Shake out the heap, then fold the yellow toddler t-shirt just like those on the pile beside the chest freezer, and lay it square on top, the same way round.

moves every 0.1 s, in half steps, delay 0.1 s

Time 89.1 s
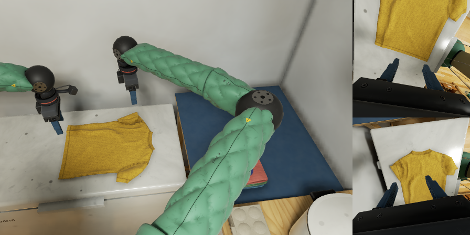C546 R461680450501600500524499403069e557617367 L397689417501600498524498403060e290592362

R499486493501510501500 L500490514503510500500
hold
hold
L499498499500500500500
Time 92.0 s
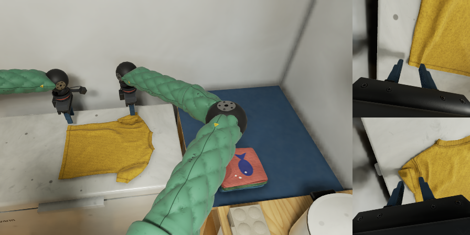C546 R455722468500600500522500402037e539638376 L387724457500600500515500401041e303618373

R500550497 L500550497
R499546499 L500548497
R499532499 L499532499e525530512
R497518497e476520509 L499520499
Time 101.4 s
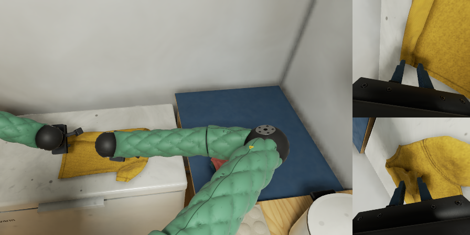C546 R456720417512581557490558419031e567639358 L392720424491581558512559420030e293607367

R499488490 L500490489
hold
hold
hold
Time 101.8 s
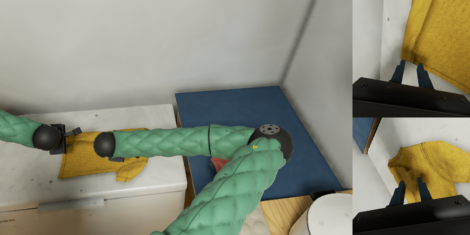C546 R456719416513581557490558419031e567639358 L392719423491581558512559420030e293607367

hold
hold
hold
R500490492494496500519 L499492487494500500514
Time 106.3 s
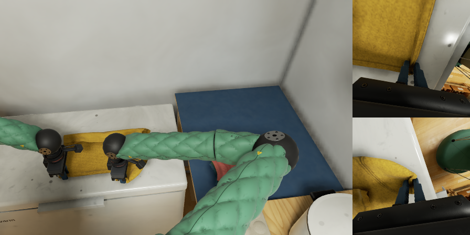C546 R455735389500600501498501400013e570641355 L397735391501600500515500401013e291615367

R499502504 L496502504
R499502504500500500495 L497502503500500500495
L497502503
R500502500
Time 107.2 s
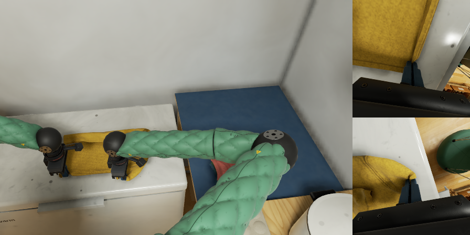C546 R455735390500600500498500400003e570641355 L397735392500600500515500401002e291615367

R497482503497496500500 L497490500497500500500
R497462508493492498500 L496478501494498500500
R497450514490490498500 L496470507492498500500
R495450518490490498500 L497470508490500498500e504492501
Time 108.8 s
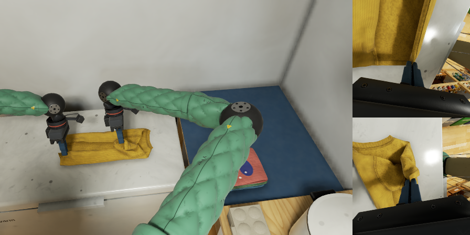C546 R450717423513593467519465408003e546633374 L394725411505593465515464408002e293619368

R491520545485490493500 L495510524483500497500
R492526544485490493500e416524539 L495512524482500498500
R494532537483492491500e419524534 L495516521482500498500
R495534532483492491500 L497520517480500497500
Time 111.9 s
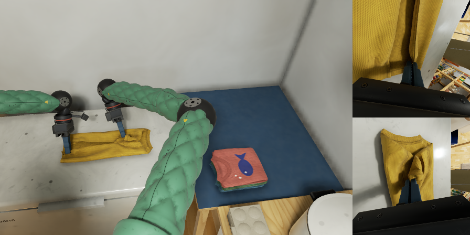C546 R449730438529581449523442422003e520641384 L393732417509581442513441420002e302632372

hold
hold
R500494500501500501517 L500494500500502500518
R501492501501500501519 L499492501500502500520
R501492501 L499492501
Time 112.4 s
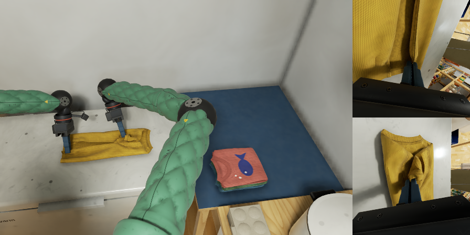C546 R449730439528581449523443421020e520641384 L393731417509581442512441420015e302631372

R499492501 L499492501
R498488507 L500488506
R500484514500500500503 L498484513
R501474521 L495474518
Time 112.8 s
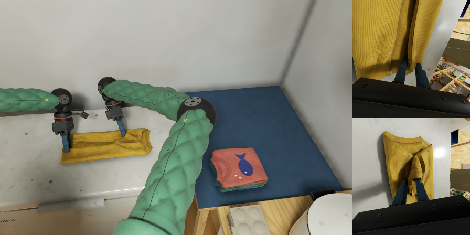C546 R449728440528581449523443422025e520640384 L393730418509581442512441420022e302631373

R502464528500500500506e459486515 L494462523501500501508
R508450534e457474516 L492446524
R513444534e463472513 L490438524
R511460520e470486509 L493458515
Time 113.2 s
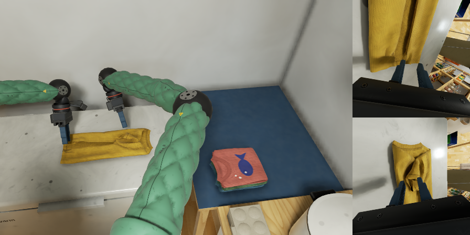C546 R450720448528581449523442422031e517635386 L391721424508581442512441420030e302627373

Re472504508
hold
hold
L500498497
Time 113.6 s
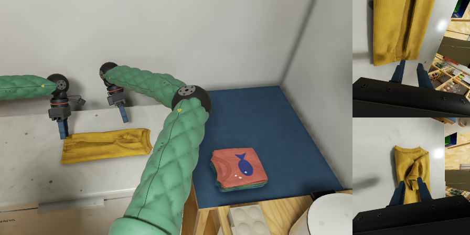C546 R451717449528581449523442422031e516631386 L391718425508581442512441420030e302625373

hold
R500496497
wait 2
R504490496507502502510 L503486497506500500514
R509480492514504506500 L506476494514500500500
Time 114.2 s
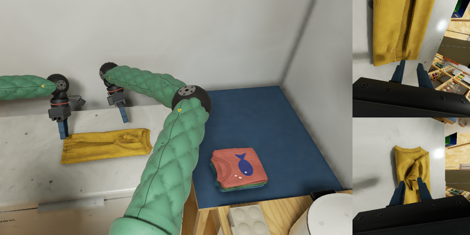C546 R451717449528581449523443421031e517630386 L391718425508581442512442420030e302624373

R513466488521506510500 L509460492524498502500
R514456483528508512500 L511452492530500505500e492456494
R516452485531510512500 L510448493532500505500e494450494
R516454485529510513500 L513450493532500505500e496450493
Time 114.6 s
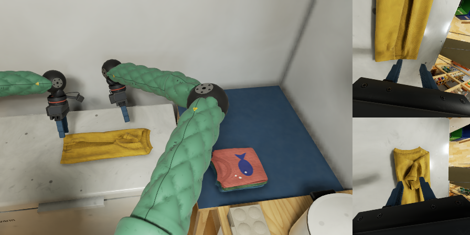C546 R453710447519591464523460411041e534623380 L393709424506591459513458410044e296612370

R514458486529508513500 L511452495532500505500
R516454488529508513500 L510446496532500505500
R516454488529510513500 L509448495531500503500
R514454486528510512500 L510448493531500503500
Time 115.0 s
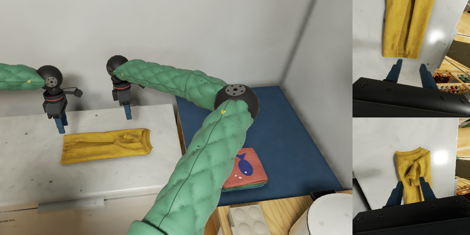C546 R457700444508598484520483403041e550618371 L395699423503598482515482403044e293600366

R510460487524506510500 L507456493525500503500
R507470490517504509500e522494485 L504468496518498502500
R503486494 L500484497510498502500
R499494499503502500500 L499494499503500500500
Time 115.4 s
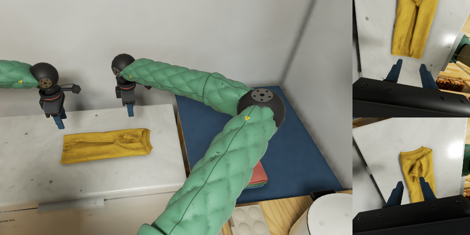C546 R459694442500600499516499401041e558615366 L397691423501600498516498401044e292594364

hold
R497496497500500500500
R499496496
hold
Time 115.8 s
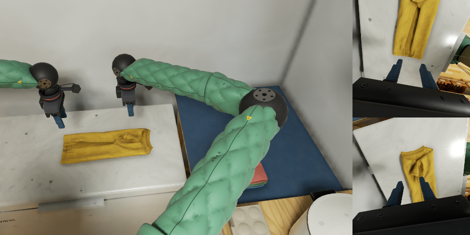C546 R459694443500600500515500401041e558615365 L397691423501600500516499401044e292593364

L497496494
R497496497 L496496496
R497496497
hold
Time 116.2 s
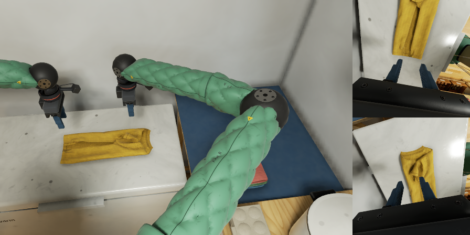C546 R460693442500600500515500401041e558615365 L397691422500600500516500401044e292593363

hold
hold
R507534507500500500491
R515574516
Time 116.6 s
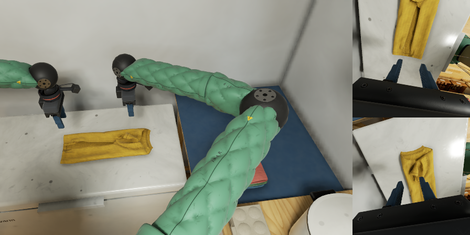C546 R460694443500600500515500401041e558615365 L397691422501600500516499401044e292593363

R515592516
R512590516e474550519
R510588510e477542517
R506582506 Le510506507
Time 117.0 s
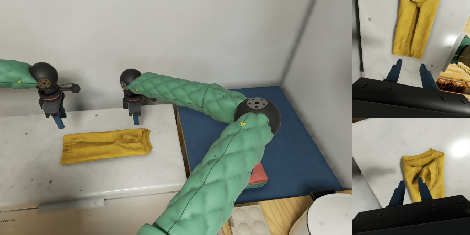C546 R463717447500600500515500401032e556625367 L397691423500600500516500401044e292593363

R501570501e476548515
R499552499e479544512
R500548494e479542512
R499528499e479526512
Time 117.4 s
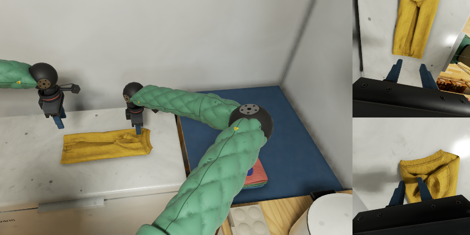C546 R464731447500600500515500401032e554632368 L397691422500600500516500401044e292592363

R499518499
R497508497
R497502497
hold
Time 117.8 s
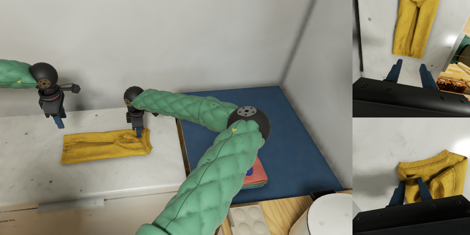C546 R464734448500600500515500401032e554634369 L397691422500600500516499401044e292592364

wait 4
R497498500
hold
hold
hold
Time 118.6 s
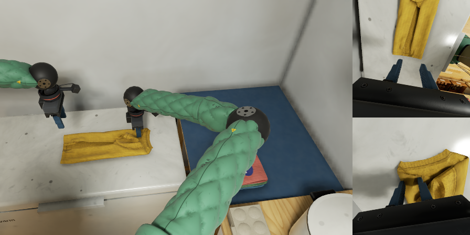C546 R464734448500600500515500401032e553634369 L397691422501600500516499401044e292592364

R500496497501498499493
R500496500501498499490
R499496501500500500490
R497496503500500500490
R497498503
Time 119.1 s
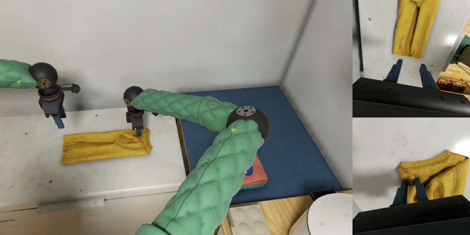C546 R464734448500600500516500401012e553634369 L397691422500600500516499401044e292592364

R497496503500500500496
R499496504
hold
R499498501
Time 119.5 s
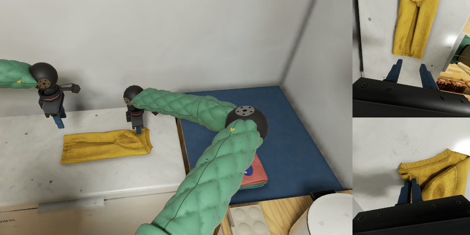C546 R464734449500600500516500401006e553634369 L397691422501600500516499401044e292592364

R499496499500500500495
R499496499
hold
hold
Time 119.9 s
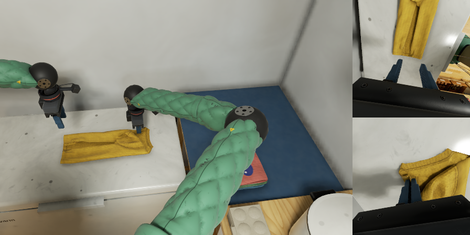C546 R464734450500600500516500401003e552634370 L397691422501600500516499401044e292592364

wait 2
R497488503501502499500
R496482507
R495482515
R495490521
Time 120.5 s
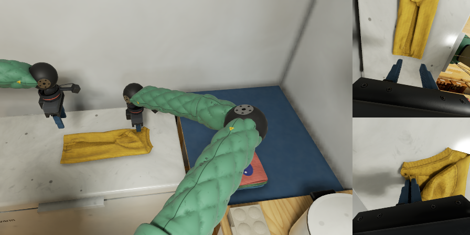C546 R463732451500600500515500401003e552633370 L397691422500600500516499401044e292592363

R494498525
R495504524
R496502513
hold
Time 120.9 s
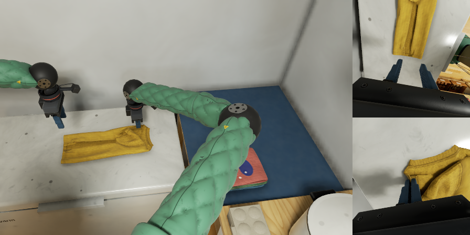C546 R462732457501600500515500401003e548634372 L397691423501600500516499401044e292592364

L499496496
hold
hold
R500500500
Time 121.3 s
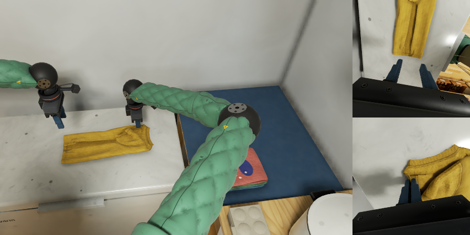C546 R462732457500600500515500401003e548634372 L397691422501600500516500401044e292592363

R501504501499500501519
R498504507
R498498513500500500529
R497494514
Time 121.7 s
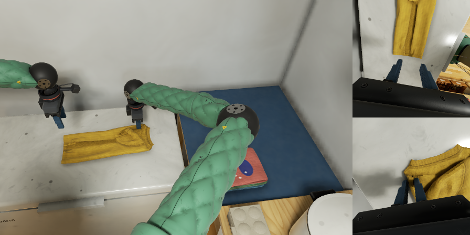C546 R462733458500600500515500401027e547635372 L397691422500600500516499401044e292592363

R496490510
R496476504
R497458500
R495438489
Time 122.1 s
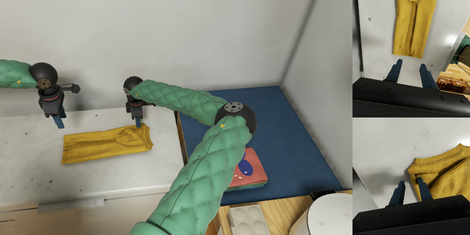C546 R462730461500600500515500401032e546634373 L397691422501600500516499401044e292592363

R491424476e503470500
R487414463e509460497
R484408454500500500500 Le511512509
R485418456e510470493
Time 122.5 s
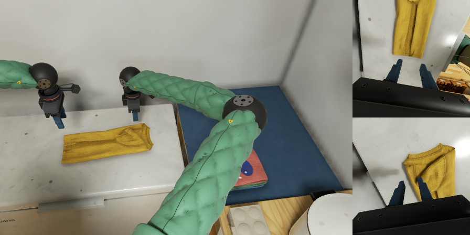C546 R460712453500600500515500401032e551623371 L397691422500600499516499401044e292593363

R492436463
R496472476
R496488493
hold
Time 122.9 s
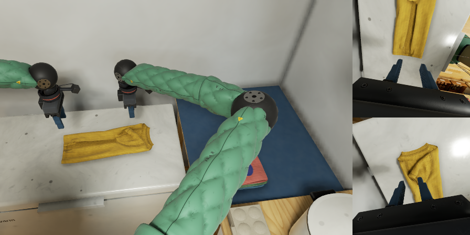C546 R459703449500600500515500401032e554619369 L397691422500600500516500401044e292592363

hold
R499496487500486497514 L494496500499486501503
R498496474501470496500 L491496503497470500500
R492496463501464496500 L489498505497464500500
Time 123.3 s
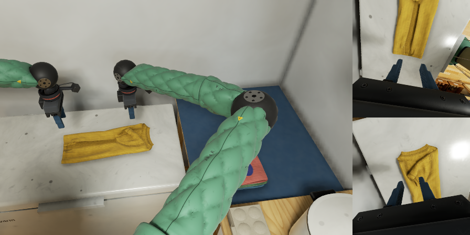C546 R458703446501600501526500403046e555619368 L396691423500600498526498404047e292592363

R488498456501464496500 L484500510496464501500
R483500453501464496500 L484502512494466500500
R478500451501464496500 L484504512494466500500
R474500450501464496500 L484504512496464501500
